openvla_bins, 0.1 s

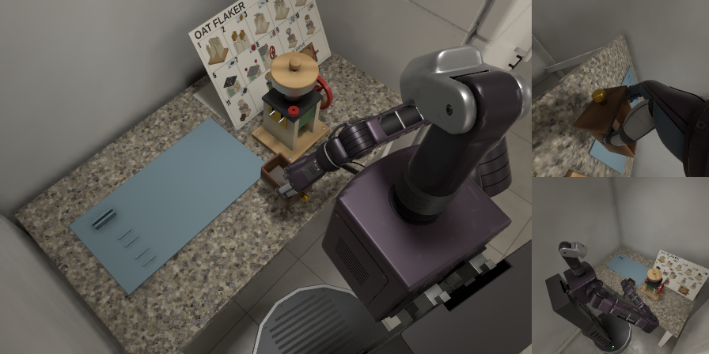R 62 14 1008, -33 12 94, -74 58 -34, 61, tips 12 3 105, 20 76 105, 5 76 105, -9 35 47, -18 35 43. Base. Camera 1001, 0 -50 -87

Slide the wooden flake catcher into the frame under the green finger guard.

140 118 136 128 129 130 144 128 128 128 128 128 128 128 128 128 128 128 128 128 128 128 128 128 128
